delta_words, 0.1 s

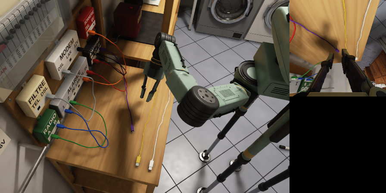R 50 754 583, -26 82 -51, 89 0 -45, 23. Base. Camera 873, 5 79 61, 100 -6 0

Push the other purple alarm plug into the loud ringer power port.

R left 10 down 19 near 44 ccw 16
